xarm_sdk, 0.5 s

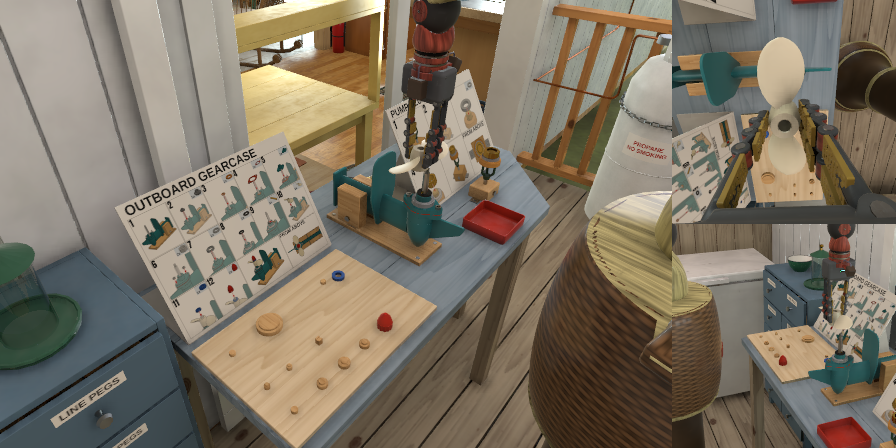R 567 9 288, -1 1 -100, -97 -23 1, 38. Base. Camera -74 651 764, 67 -45 -60, -56 -83 0
arm.set_servo_cartesian([566.9, 8.6, 288.2, 179.5, 0.6, -76.5])
arm.set_gripper_position(245)
base.move(0.0, 0.0, 0.0)

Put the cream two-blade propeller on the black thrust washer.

arm.set_servo_cartesian([579.7, -30.7, 282.6, 179.8, 0.1, -76.0])
arm.set_gripper_position(219)
